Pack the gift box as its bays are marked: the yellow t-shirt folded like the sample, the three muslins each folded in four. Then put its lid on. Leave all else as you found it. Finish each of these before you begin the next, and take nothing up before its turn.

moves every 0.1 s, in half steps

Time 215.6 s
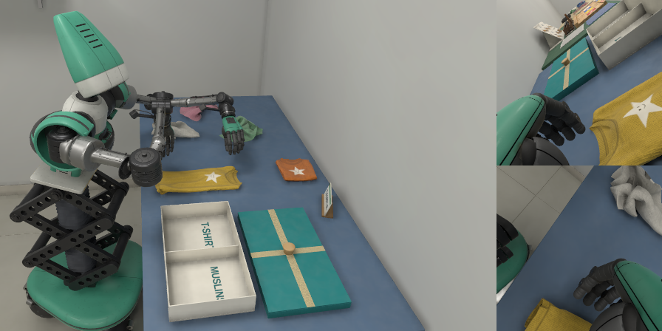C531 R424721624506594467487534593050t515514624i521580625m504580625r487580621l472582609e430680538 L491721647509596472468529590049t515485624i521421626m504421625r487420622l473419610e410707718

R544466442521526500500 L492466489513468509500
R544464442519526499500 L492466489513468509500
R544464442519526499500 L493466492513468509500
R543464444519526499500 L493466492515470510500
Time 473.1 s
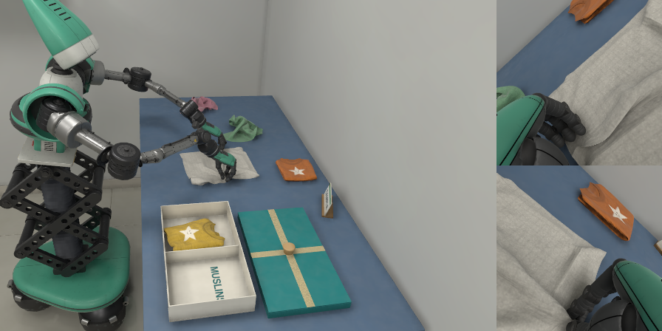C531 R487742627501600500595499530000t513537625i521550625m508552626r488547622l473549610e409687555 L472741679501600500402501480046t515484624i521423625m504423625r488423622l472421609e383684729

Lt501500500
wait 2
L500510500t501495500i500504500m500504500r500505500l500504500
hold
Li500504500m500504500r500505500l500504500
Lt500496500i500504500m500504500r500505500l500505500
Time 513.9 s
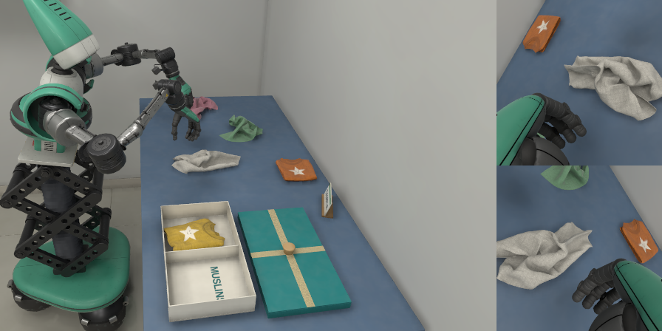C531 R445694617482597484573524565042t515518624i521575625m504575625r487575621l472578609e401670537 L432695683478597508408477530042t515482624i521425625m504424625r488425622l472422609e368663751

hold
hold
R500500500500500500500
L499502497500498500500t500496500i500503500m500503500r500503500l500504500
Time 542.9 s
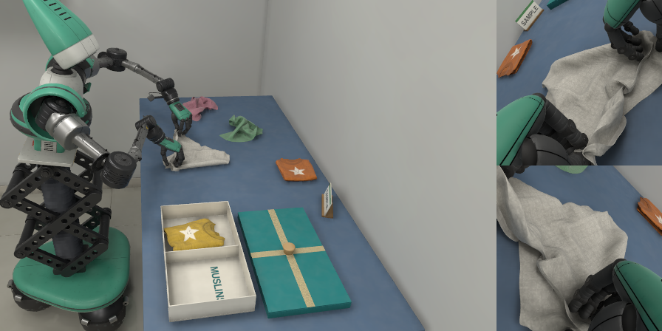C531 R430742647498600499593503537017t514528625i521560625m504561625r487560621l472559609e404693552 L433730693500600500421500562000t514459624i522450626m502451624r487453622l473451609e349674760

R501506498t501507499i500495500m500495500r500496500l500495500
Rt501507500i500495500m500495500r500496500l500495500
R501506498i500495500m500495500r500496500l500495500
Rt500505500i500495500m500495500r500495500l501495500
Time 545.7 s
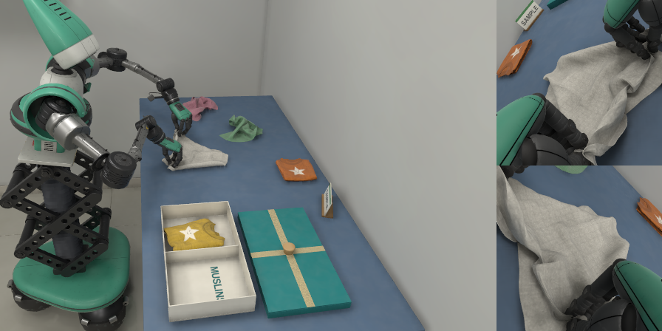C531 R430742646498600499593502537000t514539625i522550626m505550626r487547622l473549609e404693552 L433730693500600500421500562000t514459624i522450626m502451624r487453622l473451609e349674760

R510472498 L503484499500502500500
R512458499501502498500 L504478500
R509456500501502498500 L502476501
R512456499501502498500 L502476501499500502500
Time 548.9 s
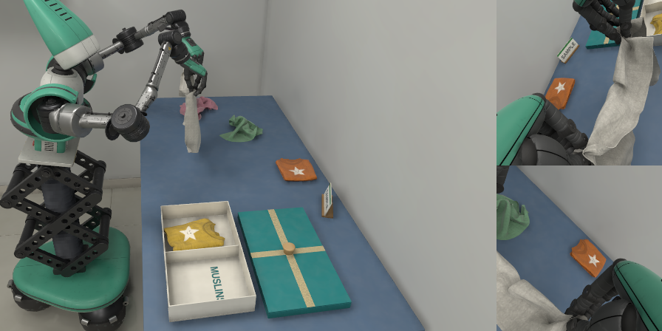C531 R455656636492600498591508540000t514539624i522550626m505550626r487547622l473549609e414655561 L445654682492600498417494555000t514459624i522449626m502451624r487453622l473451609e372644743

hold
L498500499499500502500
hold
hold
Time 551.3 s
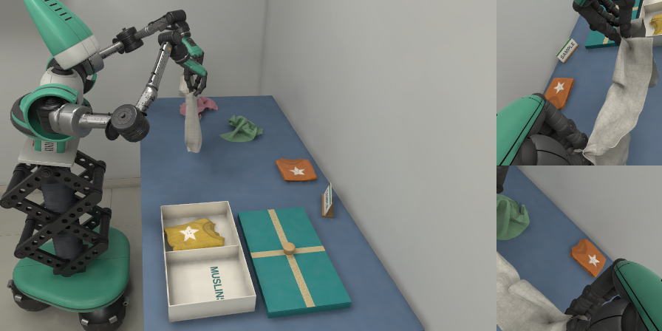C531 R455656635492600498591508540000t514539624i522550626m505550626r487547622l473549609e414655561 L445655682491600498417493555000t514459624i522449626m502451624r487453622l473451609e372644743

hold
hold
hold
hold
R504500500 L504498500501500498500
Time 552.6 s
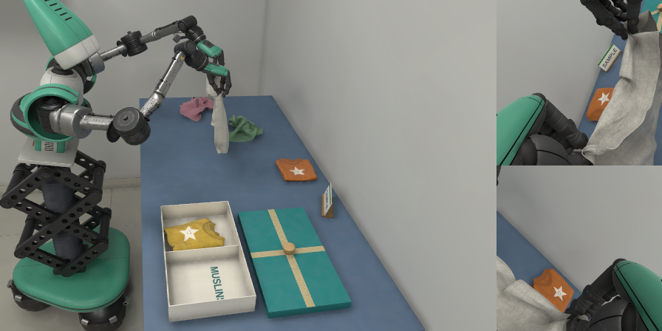C531 R480656637518598503590482539000t514539625i522550626m505550626r487547622l473549609e415659562 L470655685518598503415514551000t514459624i522449626m502451625r487453622l473451609e378646737

R581502505506500472500 L579504508505494473500
R579500506506500472500 L578502507503494472500
R567506506504500475500 L568508509504496475500
R558508506505500478500 L560510507506500476500
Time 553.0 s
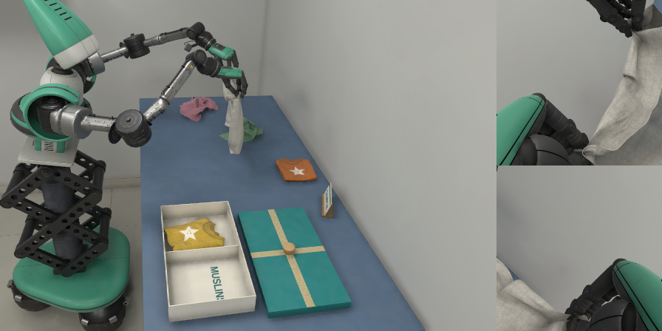C531 R497657638536593507585465539000t514539625i522550626m505550626r487547622l473549609e416662564 L486656686535593507417528549000t514459623i522449626m502451625r487453622l473451609e382648733

R553510508504500480500e499512502 L554510506505500478500
R551510507504500480500 L549510506502500479500
R549508506505500478500 L549510506502500479500
R549512506505500478500 L549510506504500480500
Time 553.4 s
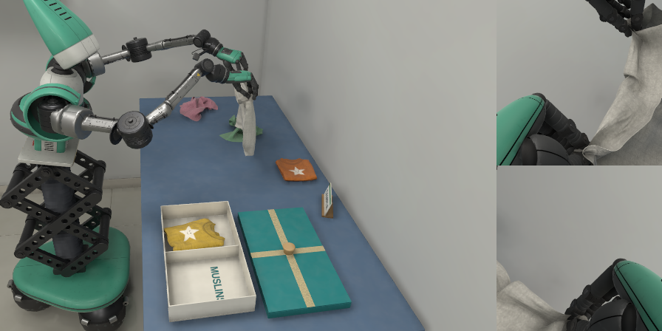C531 R508658639548587509579452538000t514539625i522550626m505550626r487547622l473549609e416664566 L498658688548587509422538550000t514459623i522449626m502451625r487453622l473451609e384651730

R552512505504500480500 L551512507504500480500
R552510505504500480500 L552510505504500480500
R551512507504500480500 L551512507504500480500
R546512504505500482500 L546512504504500480500
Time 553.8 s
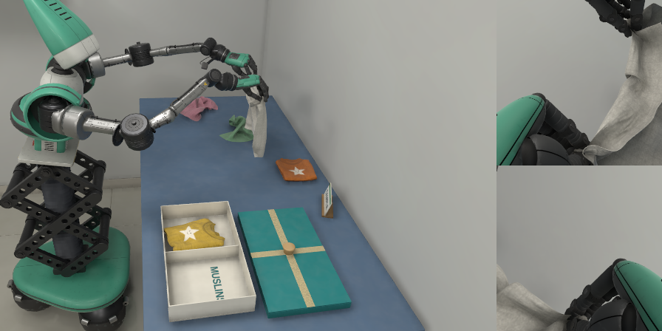C531 R520661641561578512571439536000t514539625i522550625m505550626r487547622l473549609e417667570 L510660689561578512429548551000t514459623i522449626m502451625r487453622l473451609e388655725

R524518501504500488500 L524520501e504510493
R499526497 L501526498
R484532496 L483528498
R481530497 L480530496
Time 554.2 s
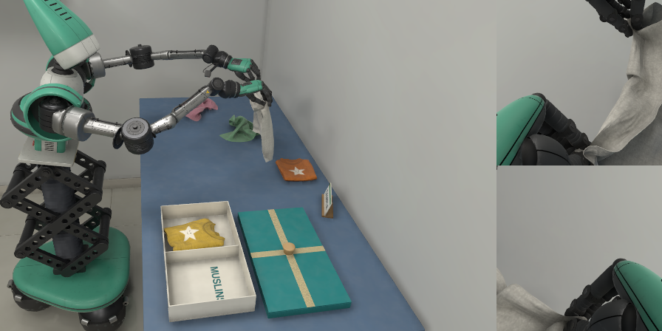C531 R523666641565575513567435535000t514539625i522550625m505550626r487547622l473549609e417671569 L513665689565575513431551552000t514459623i522449626m502451625r487453622l473451609e388657725

R481530497 L481532497
R482532495 L481534497
R474534493 L473534495
R464538492e486522463 L462536491
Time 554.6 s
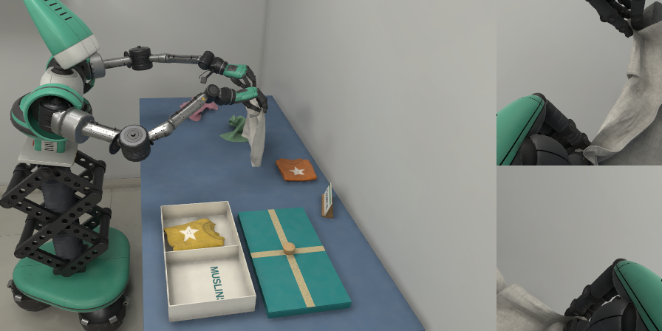C531 R519673640565575513567435535000t514539625i522550625m505550626r487547622l473549609e415676565 L508672689565575513431551552000t514459623i522449626m502451625r487453622l473451609e385660731

R455538492 L457538491
R455538492 L455538492
R457540491500500500500 L455538492
R457540491 L456538490500500500500
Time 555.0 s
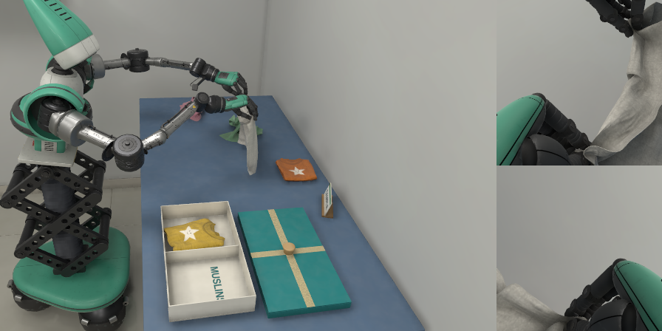C531 R510680638565574513567435535000t514539625i522550625m505550626r487547622l473549609e411681557 L499680687565575513431551552000t514459623i522449626m502451625r487453622l473451609e380666738

R457538491 L457538491e477520526
R459534492 L459536492
R473522495 L473524495
R488510498
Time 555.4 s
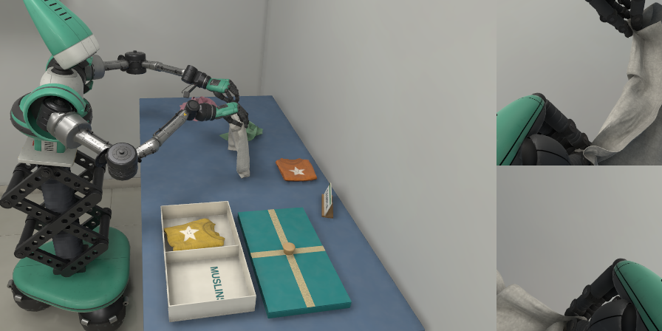C531 R502687637565574513567435535000t514539625i522550625m505550626r487547622l473549609e407686552 L492687685565575513431551552000t514459623i522449626m502451625r487453622l473451609e376670742

hold
L500500500
hold
hold
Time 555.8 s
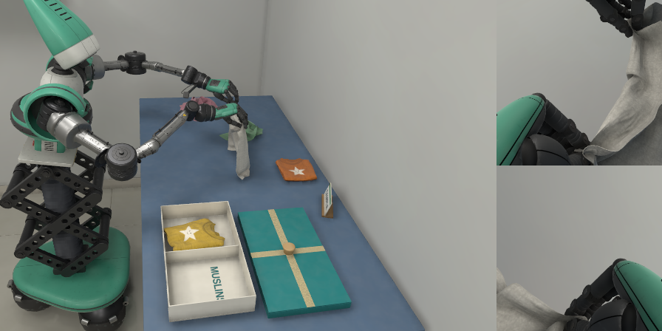C531 R502688636565575513567435535000t514539625i522550625m505550626r487547622l473549609e407686552 L492687685565575513431551552000t514459623i522449626m502451625r487453622l473451609e376670742

R486512497 L486510497
R469528495 L470526493
R457538491499500502500 L457538491499500502500
R453536491498500504500 L453536491498500504500
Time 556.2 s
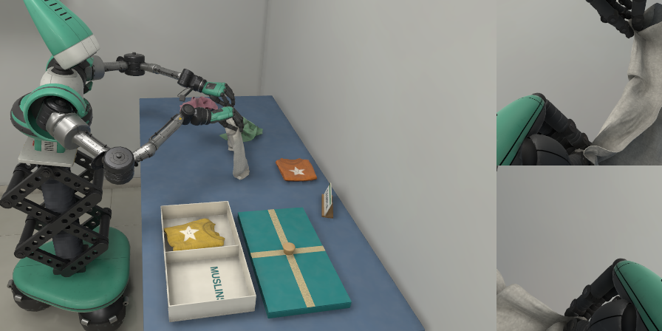C531 R497692635565575513567435535000t514539625i522550625m505550626r487547622l473549609e405688549 L487691684565575513431551552000t514459623i522449626m502451625r487453622l473451609e374673745

R453538491499500506500e479504471 L451536490499500506500
R454538489499500506500 L451538490499500506500
R454538489499500506500 L451538490499500506500
R451538490498500508500 L451538490498500508500
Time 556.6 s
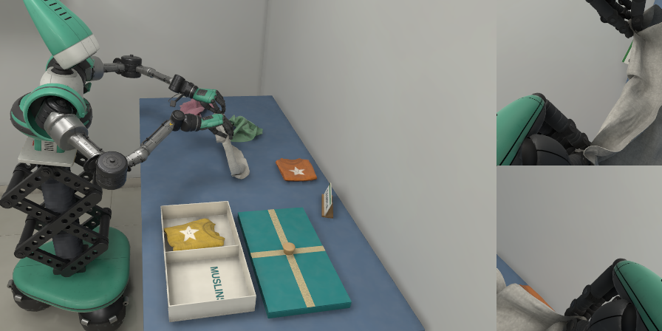C531 R487700633562577513570438536000t514539625i522550625m505550626r487547622l473549609e400689543 L477699682562578512429549551000t514459623i522449626m502451625r487453622l473451609e369677748

R453538491498500508500 L454538489500500509500
R453538491499500506500 L454538489499500506500e482508513
R453538491499500506500 L453538491499500506500
R451538490498500508500 L451538490499500506500
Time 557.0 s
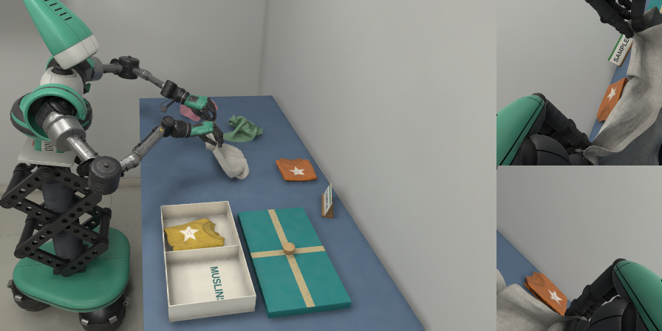C531 R477708631559580512573442536000t514539625i522550626m505550626r487547622l473549609e396691539 L467707680558580511427546551000t514459623i522449626m502451625r487453622l473451609e365679751

R453536491498500508500 L451538490498500508500
R453538491498500508500 L452538488498500508500
R455536492497500510500 L455536492499500511500
R456536490497500514500e486492484 L456534490497500514500
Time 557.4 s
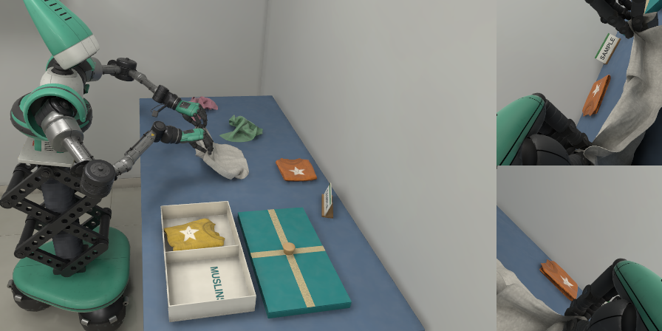C531 R469715630555583511575446537000t514539625i522550626m505550626r487547622l473549609e392692535 L459714678555583511425543550000t514459623i522449626m502451625r487453622l473451609e361682753

R457534491496500516500 L457534491496500516500
R457534491496500516500 L457534491497500519500
R456536493497500519500 L457534491497500519500
R457534491497500519500 L457532491498500517500
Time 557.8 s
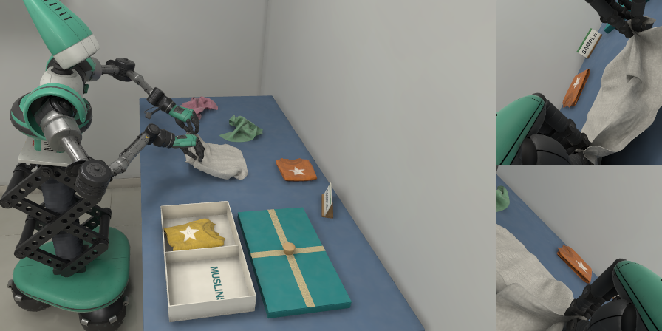C531 R458723628544589509582456538000t514539625i522550626m505550626r487547622l473549609e389691532 L448722676543590509420534549000t514459623i522449626m502451625r487453622l473451609e359683754

R457534491495500518500 L457534491496500516500
R457534491496500516500 L457534491495500518500
R464528492497500519500 L463528494497500519500e495494504
R472518494497500519500 L470518493497500519500
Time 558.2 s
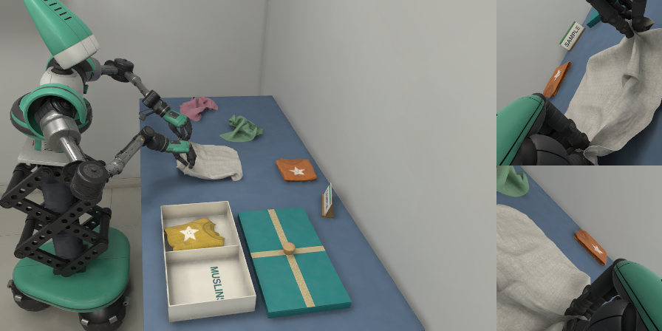C531 R450730626533594506586467539000t514539624i522550626m505550626r487547622l473549609e387691530 L440729674532594506416525548000t514459623i522449626m502451625r487453622l473451609e357684755

R476512494496500520500 L476512494497500519500
R476512494496500520500 L476512494496500520500
R478512495496500520500 L478512495496500520500
R477512497495500518500 L478512495496500520500
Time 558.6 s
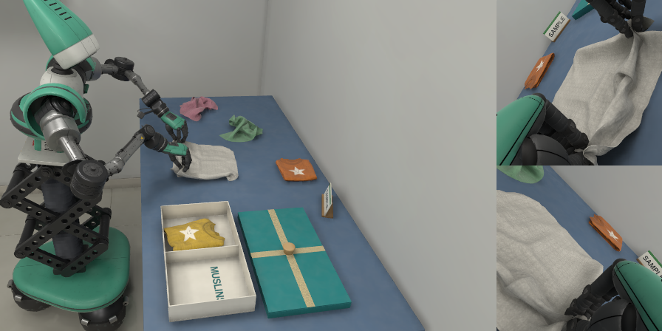C531 R444733624519598504590481540000t514540624i522550626m505550626r487547622l473549609e388690530 L434732673519598504413515548000t514459623i522449626m502451625r487453622l473451609e357683755

R488514498496500516500 L486514497496500516500
R500516500497500514500 L498516499498500512500t507462478
R508518502498500512500 L508518502497500510500
R510520503499500511500 L510520503497500510500
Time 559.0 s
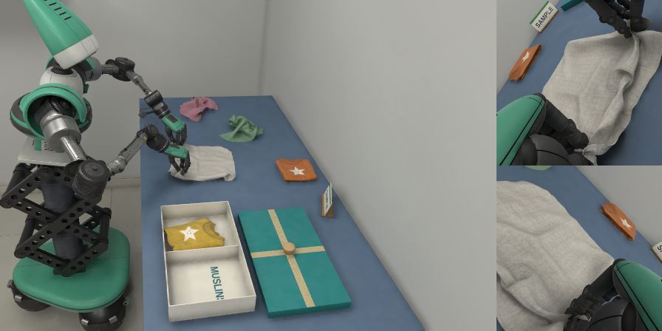C531 R443736624510599502591490540000t514540624i522550626m505551626r487547622l473549609e389691532 L432735673510599502412508548000t514459623i522449626m502450625r487453622l473451609e359683754

R508520502498500508500 L510520503497500510500
R508518502498500508500 L508518502499500511500
R506512501499500506500 L506512501
hold
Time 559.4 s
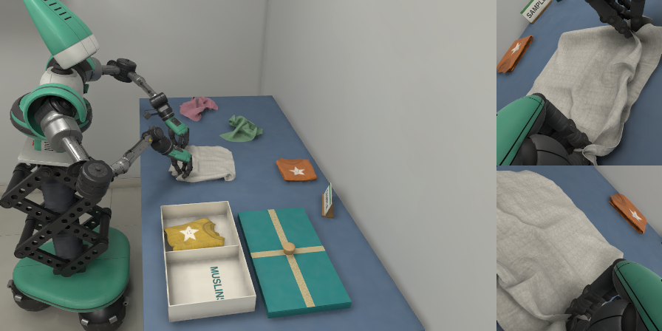C531 R444740625504600500592497540000t514540624i522550626m505551626r487547622l473549609e390692534 L434739673503600500412502547000t514458623i522449626m502450625r487453622l473451609e360683753

hold
hold
Rt507539478i496477488m500488493r500501500l499501500 Lt507465480i496523488m503509495r500499500l499499501
Rt504521490i498493497m499499497r499509501l499506501 Lt504482491i498507496m502499498r499491501l498492502
R501498498t502495498i499513501m499515499r499517501l498519501 Lt502508499i499487500m501486500r499483501l498481501
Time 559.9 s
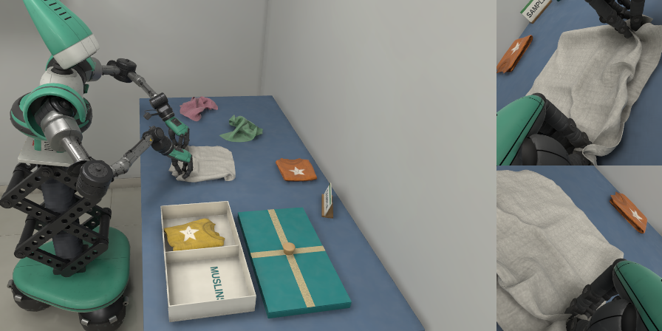C531 R445740625503600501592497540000t514540624i522551626m505552626r487549622l472551610e390692534 L434739673503600500412503547000t514458623i522448626m502449625r487451622l472449610e360684753

Rt501481500i500521500m499520500r499524500l499521500 L499498502t501522501i500479499m501482500r500474501l500479500
Rt501476501i500522499m500518500r501518500l500516500 Lt502526502i499479499m502484500r500481500
R498498499t500482502i500514499m500511500r501510499l501508499 Lt500518502i499486500m501487501r501491499l501492499
Rt500494501r501504500l501506499 L502498501t500506501i499496500m501493501r501498499l501495499
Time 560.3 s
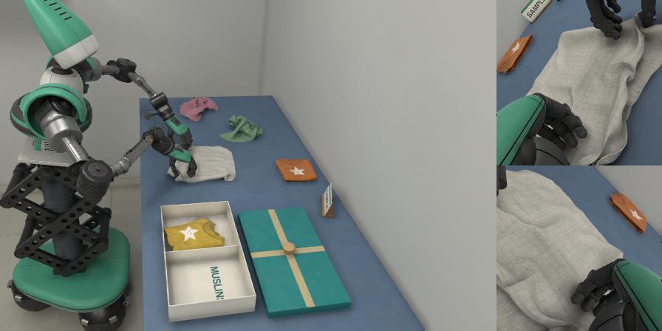C531 R445740624503600501592497540037t515521624i521573625m504572625r487572622l471571610e390692533 L434739673503600500412503547036t515480624i521426625m504430625r487427622l472428610e360683753

R501498498i499500500l501504499
R501498498t500501500i500499500r500501500 L499498502t500499500
Lt500499500
L499498502
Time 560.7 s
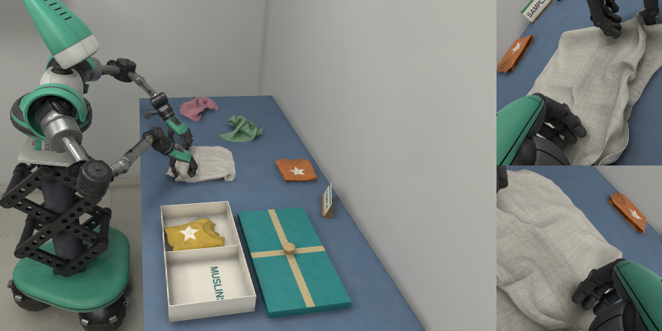C531 R445739624503600501592497540038t515520625i521573625m504573625r487574622l472575609e390691533 L434739674503600500412503547039t515480625i521426625m505426625r488427622l472425609e360683753

R500498500 Lm499500500
hold
hold
R502484496499498502500t500495500i500505500m500505500r500505500l500506500e505486496 L501484503500502500500t500505500i500495500m500495500r500494500l500494500
R505468496t500494500i500506500m500506500r500506500 L502468505499502502500t500506500i500494500m500494500r500493500
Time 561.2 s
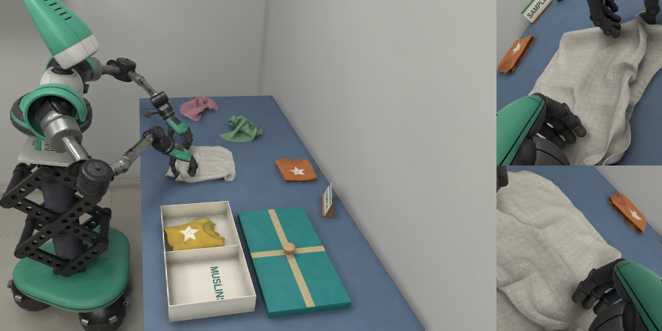C531 R445737624503600500591497541042t515518625i521575625m504576625r487576622l472578609e390691533 L435737674503600500412503548043t515482625i521424625m504424626r488424622l472422609e360683753

R506456494501500503500l500505500 L503456506l500494500
R506458494500500504500 L503458506500500504500r500498500l500498500
R506458494 L505458507e505476503
R507456495498498504500 L505456507500498504500e505474503
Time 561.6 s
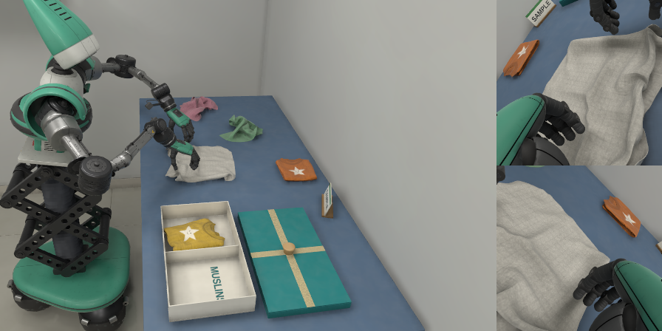C531 R446729622501600500591499541049t515515625i521579625m504579625r487580622l472581609e392687532 L435728676501600500412501548050t515486625i521421625m504421626r488420622l472418609e360679754

R514442494496494507500 L510442512502492505500
R522424493495488509500 L517426516504486509500
R526414493494486511500 L521416516505482512500
R526412493494484511500 L522416514504482514500
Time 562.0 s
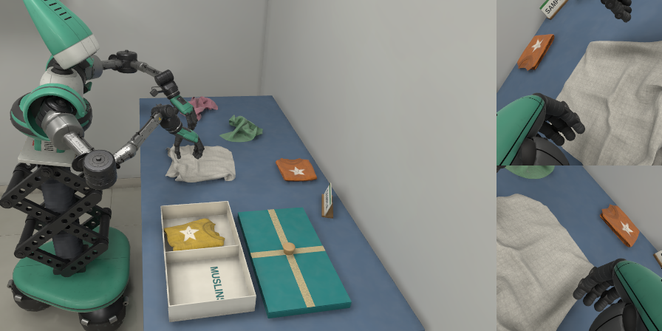C531 R450714621494600496588507548049t515515625i521579625m504579625r487580622l472581609e395683534 L438713679494600502408494539050t515486625i521421625m504421626r488420622l472418609e364673753

R525412495494484511500 L523416517505482512500
R526412493494484511500 L523416517505482512500e527456483
R523414494494484511500 L521416516505482512500
R523420494494484511500 L519420515503482511500
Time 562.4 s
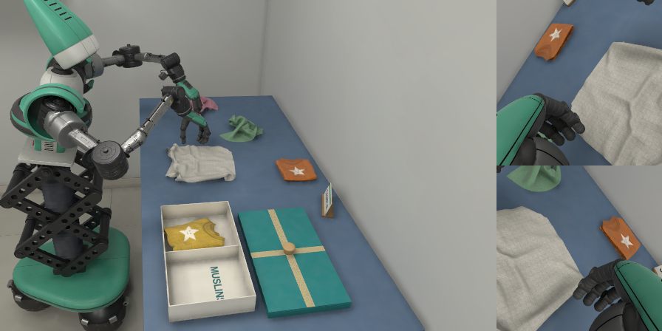C531 R455697620488599492581515557049t515515625i521579625m504579625r487580622l472581609e402678540 L442697682485599504405485527050t515486625i521421625m504421626r488420622l472418609e370665749

R515446497496490507500 L513448509
L505480503501496503500
L500498500
hold
hold
